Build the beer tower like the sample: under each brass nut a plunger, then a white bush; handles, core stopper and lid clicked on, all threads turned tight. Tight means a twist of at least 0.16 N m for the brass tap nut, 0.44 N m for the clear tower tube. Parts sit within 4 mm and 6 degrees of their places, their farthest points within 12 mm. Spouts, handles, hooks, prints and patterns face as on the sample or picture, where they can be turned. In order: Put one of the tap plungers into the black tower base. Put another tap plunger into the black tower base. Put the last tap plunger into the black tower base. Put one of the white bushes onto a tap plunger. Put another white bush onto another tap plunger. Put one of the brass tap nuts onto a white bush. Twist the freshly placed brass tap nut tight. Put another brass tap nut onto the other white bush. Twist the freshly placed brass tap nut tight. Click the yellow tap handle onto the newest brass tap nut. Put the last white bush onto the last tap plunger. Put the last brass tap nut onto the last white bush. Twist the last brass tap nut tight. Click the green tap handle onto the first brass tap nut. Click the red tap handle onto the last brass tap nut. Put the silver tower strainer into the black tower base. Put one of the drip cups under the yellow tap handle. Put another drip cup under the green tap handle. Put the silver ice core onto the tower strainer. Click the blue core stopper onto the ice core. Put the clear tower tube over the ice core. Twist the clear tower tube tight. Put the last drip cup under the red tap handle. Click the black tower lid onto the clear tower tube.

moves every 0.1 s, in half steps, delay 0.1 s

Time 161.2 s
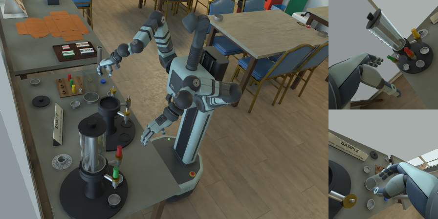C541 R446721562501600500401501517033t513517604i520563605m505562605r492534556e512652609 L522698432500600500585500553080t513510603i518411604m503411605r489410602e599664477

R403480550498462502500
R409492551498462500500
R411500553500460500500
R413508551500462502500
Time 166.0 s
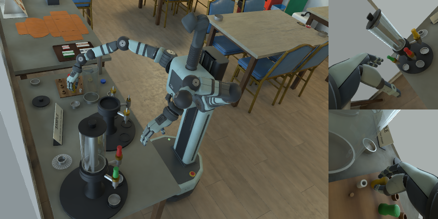C541 R394789602500600500449500414016t513525605i520554605m505553606r492534556e469712635 L521698432500600500585500553080t513510603i518411604m503411605r489410602e600664477

Ri500496500m500501499
Ri500496500m500501499
Ri500496500
Rt501504499i501500500m500499500
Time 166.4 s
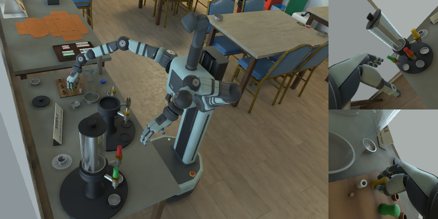C541 R394789602500600500449500414016t512524605i520551605m505554605r492534556e469712635 L521698432500600500585500553080t513510603i518411604m503411605r489410602e600664477

Rt501509498i500499499m500497499r500500499
Rt501508498r500500497
Ri499498499
Rt501507498i499497499m500497499
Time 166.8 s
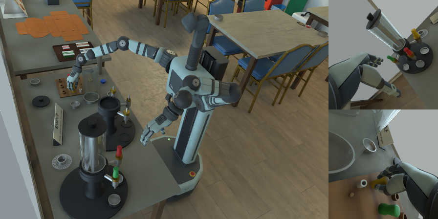C541 R394789602500600500449500414013t512527604i520551605m505554605r492534553e469712635 L521698432500600500585500553080t513510603i518411604m503411605r489410602e600664477

Ri499496499m500496499r500500498
Rt501507498r500500498
R502496500r500500498
R502480500t501508498r500500498
R502460500r500500498
